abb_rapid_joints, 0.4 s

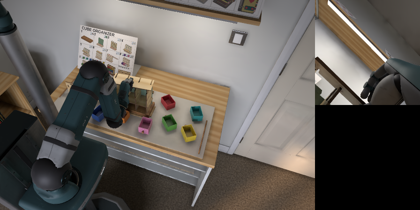R joints -89 58 117 -105 0, 55 604 259, 2 95 -31, 0 31 95, 10, tips 13 11 125, 20 35 107, 6 37 103. Torso joints 758. Base. Camera 454 -182 1108, -19 62 -76, 94 33 3
MoveAbsJ [-89.1,58.4,117.3,-104.9,-0.4], vmax, fine, tool0;
g_MoveTo 9.7;
Set_thumb [12.7,11.2,124.9];
Set_index [20.0,35.1,107.4];
Set_middle [5.5,36.7,103.1];
Set_torso [757.5];
Set_base [0.0,0.0,0.0];

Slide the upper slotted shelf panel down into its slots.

MoveAbsJ [-89.4,59.5,113.6,-102.2,-0.4], vmax, fine, tool0;
g_MoveTo 9.5;
Set_thumb [12.7,11.0,124.9];
Set_index [20.0,34.1,105.4];
Set_middle [5.8,36.6,103.6];
Set_base [0.2,0.0,0.0];
